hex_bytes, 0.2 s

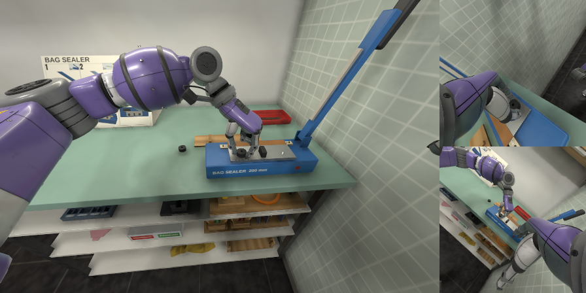R 216 73 46, 0 100 0, -26 1 97, 96, tips 15 -12 123, 21 106 124, 4 106 125, -13 107 122. L 60 253 309, 0 100 0, -94 0 34, 11, tips 17 -28 124, 15 -64 126, 6 -44 65, -10 -41 57. Base. Head 22 37. Camera 334, 0 61 80, 100 0 0

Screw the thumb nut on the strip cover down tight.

8008008008008008000008008008008008008008008008008008008008007FF8027F68025BFDF780B83A8087FA7D3806800800800800800800800800800800800
